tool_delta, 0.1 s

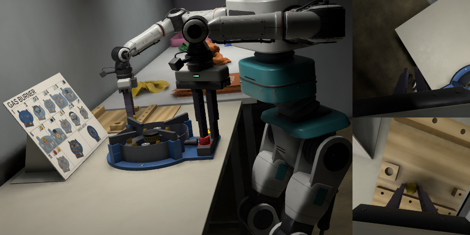R -262 561 2051, 0 100 0, 3 0 100, 46. L 27 408 1249, 0 100 0, -83 0 56, 21. Base. Camera 587, -4 28 96, 99 14 0

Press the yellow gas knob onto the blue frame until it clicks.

R500500500500500500460 L500500500 B500500500
